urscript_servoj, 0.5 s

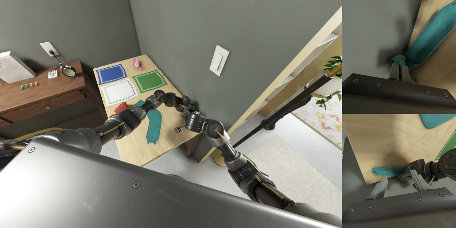R joints 26 3 -46 106 -38 -89 -65, 515 19 898, 60 16 -79, 33 85 42, 65. L joints 41 8 -36 55 -45 -18 -57, 669 8 826, 41 -67 -61, -47 42 -78, 4. Torso joints 803. Base. Head 15 55. Camera 120 19 1488, 55 15 -82, 26 -97 0
servoj([0.4596, 0.0589, -0.8096, 1.8423, -0.6689, -1.5488, -1.1313]) # right
rq_move(105) # right
servoj([0.7135, 0.1339, -0.6245, 0.9596, -0.7850, -0.3127, -1.0008]) # left
rq_move(246) # left
set_torso([0.803])
set_base([0.000, 0.000, 0.0000])
set_head([0.2633, 0.9608])

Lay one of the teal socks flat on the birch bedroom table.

servoj([0.3619, 0.0438, -0.7142, 1.8869, -0.5636, -1.6875, -1.7405]) # right
rq_move(255) # left
set_head([0.2650, 0.9619])
